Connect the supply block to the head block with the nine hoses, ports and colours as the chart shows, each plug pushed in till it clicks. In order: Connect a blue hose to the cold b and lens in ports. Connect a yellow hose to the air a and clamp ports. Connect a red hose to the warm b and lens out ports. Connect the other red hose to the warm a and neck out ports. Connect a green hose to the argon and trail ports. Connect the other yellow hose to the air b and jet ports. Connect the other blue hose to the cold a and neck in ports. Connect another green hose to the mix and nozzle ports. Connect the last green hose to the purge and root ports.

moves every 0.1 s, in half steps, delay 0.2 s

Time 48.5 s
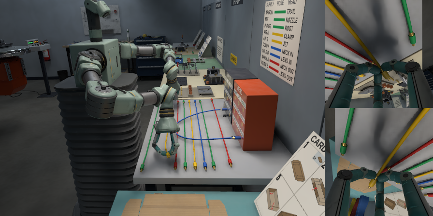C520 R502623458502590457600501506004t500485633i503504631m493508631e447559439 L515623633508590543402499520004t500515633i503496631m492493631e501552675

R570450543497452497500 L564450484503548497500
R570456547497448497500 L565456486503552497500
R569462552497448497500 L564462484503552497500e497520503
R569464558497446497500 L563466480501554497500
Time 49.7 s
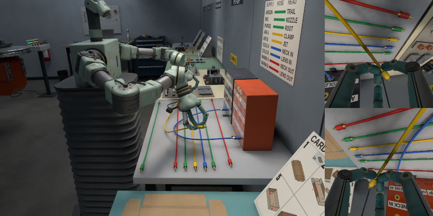C520 R535607484535589470568498573004t500485633i503504631m493508631e466560449 L544607621540589524443503582004t500515633i502496631m492493631e501556674

R571512611507448502500 L562486446492552503500e505542471
R571524617508452504500 L560488443493550505500
R569540622509454507500 L557492439492546507500
R566548625510458509500 L552492437493544509500t500484489i484511484m515512486
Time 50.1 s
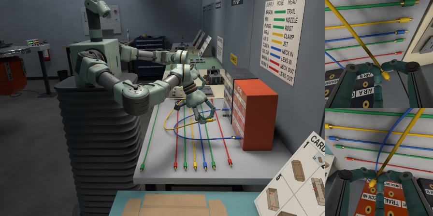C520 R546608499541589483546495589004t500485633i503504631m493508631e474564456 L553606613544589511467505594004t500515633i502496631m492493631e501563672

R563554624510460509500t500516489i484489484m515488485 L549494436491542512500t500486490i486510487m513510488
R560558621510464509500t500517488i482488482m517487483 L548498436491538512500
R556562605509470507500t500519486i480487479m518486481 L548510445493532511500
R553564583506476506500 L545522454494524508500
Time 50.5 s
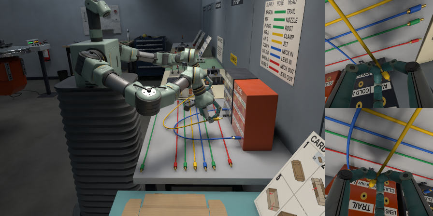C520 R556616518539592497526493596004t500485633i503504631m493508631e483570469 L562605604540592498488508599004t500515633i502496631m492493631e503566666

R545558554506484504500 L540530469498516505500
R534548530 L531530480
R520530514 L518522491
Rt500517488i482488482m517487483
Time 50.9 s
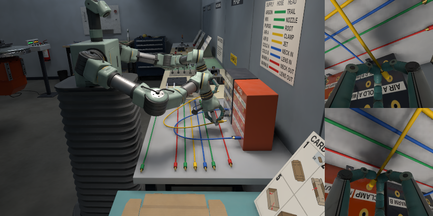C520 R564625531535594505514490599004t500485633i503504631m493508631e489576482 L569609597534593490501510600004t500515633i502496631m492493631e506568658

Rt500514491i486490487m513489488
R498498501499500498500 L497498499
R498498501
hold
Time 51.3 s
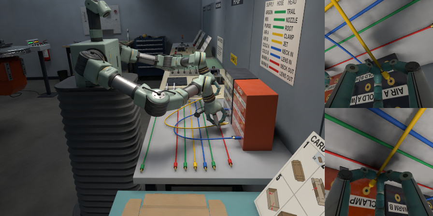C520 R566628532535594506513489599004t500485633i503504631m493508631e490578485 L571611596534593490502510599004t500515633i502497631m492493631e506569655

hold
hold
hold
L497496499
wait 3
R508492497 L506496500
R518490496 L516498498
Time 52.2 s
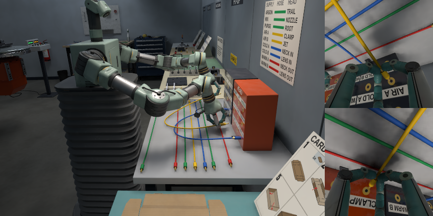C520 R566629532535593505513489599004t500485633i503504631m493508632e490578485 L571611596535593490502510599004t500515633i502497631m492493631e506569655

R526490495 L525498498
R528492496 L527500497
R527498497 L525500498
R522500501 L522502496
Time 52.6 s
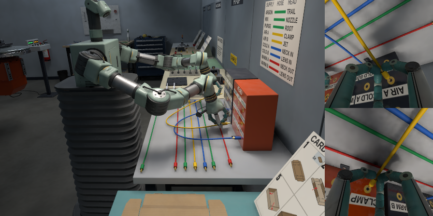C520 R569628531535593506513489599004t500485633i503504631m493508632e491577486 L573611595534593490502510599004t500515633i502497631m492493631e507569653

R518500502 L518502496
R513498502 L514500497499500498500
R511494500500502494500 L508494499498500494500t500485490
R506490500500502489500 L504488501499502490500
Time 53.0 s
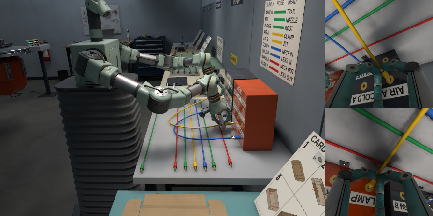C520 R573628531535594506513489599004t500485633i503504631m493508632e493576489 L577612595534593490502510599004t500515633i502497631m492493631e507569650

R506486498500504483500t500515489i484489485m514488486 L505484502499502485500t500484488i484511484m515512485
R508484497500504481500t500517488i483488483m516487484 L508482504498500482500t500482487i482512482m517513483
R509486497498504477500t500519486i481487480m518486481 L510484505499500479500t500480485i481513479m519514481
R511486496500504475500i480487479 L512484504498498475500
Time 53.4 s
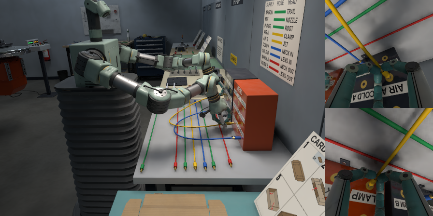C520 R574627531540592505513489598004t500485633i503503631m493508631e492577489 L578611595538592489503511599004t500515633i502497631m492493631e507569651

R512488498499504473500 L511488502497498473500
R512488498499504473500 L513490500497498473500
R523490498498502477500m518486481 L523490498496498478500
R533490497 L534490499
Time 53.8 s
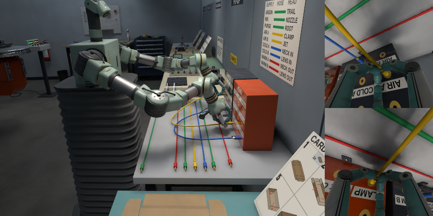C520 R575627531550587504514487598004t500485633i503503631m493508631e490579486 L579610595548587489503511599003t500515634i502497631m493493631e506571654

R535492496500500489500t500520485 L534490499
R528492496500500494500 L527492497500500494500i480513479
R522492496 L521490499
R518492498 L516490498
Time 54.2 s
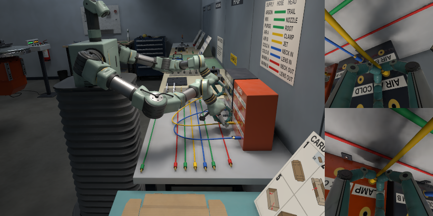C520 R576626531556583503514487598004t500485633i503503631m494508631e489581486 L581610595554584488503512599003t500515634i502498631m493493631e505574654

R510492499 L508490499
R501492497 L502490499
R497492499 L498490501
R496492499 L494490500
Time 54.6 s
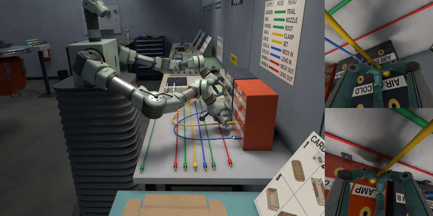C520 R576626531556583503514487598004t500485633i503503631m494508631e489581486 L581610595555583489503512599003t500515634i502498631m493493631e505574654

hold
hold
R497492499
Lm519514481
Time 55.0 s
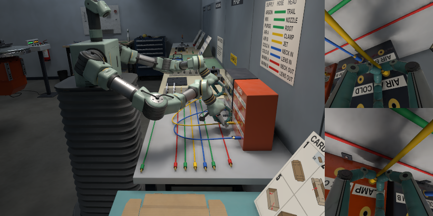C520 R576626531557582503514487598004t500485633i503503631m493508631e488582485 L581610595555583488503512599003t500515634i502498631m493493631e504574655

hold
Lt500479484
hold
Rt500514490i488491487m512490487 L498490501t500486489i488508486m512510487
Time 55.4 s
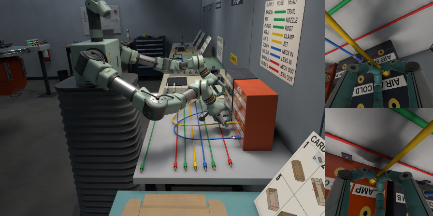C520 R576626531557582503514487598004t500485634i503503631m493508632e488582484 L581610595555583488503512599003t500515634i502498631m493493632e504574656

R499492498t500502497i504500497m498498496 Lt500498497i504499497m499502497
Rt500493499i516507501m488504501 L500490500t500507499i516492501m488496501
R500492500t500492499i518508501m487504501 L500492500t500508499i519491502m487496502
Rt500491500i518509503m488504503 Lt500508499i518491502m489496502
R496498501t500496500i508504501 L497500499t500504499i508496501
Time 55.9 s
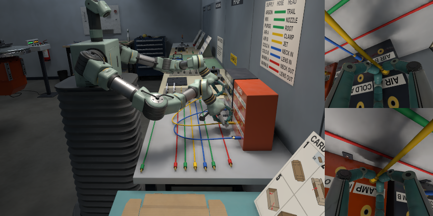C520 R577625530557582503514487598014t500482632i510506630m488509631e488581484 L581609595556582488503512599013t500519633i509494631m488492631e504574656

R492488501t500499500i502501501m493502502 L492490501t500500499i502499500m495497501
R483474500501500502500t500501500m493502502 L482476504501500502500t500499500m495497502
R470458500498500507500m493501502 L469458507503500508500m495497501
R454444497498502513500 L453448510503496514500m496498501
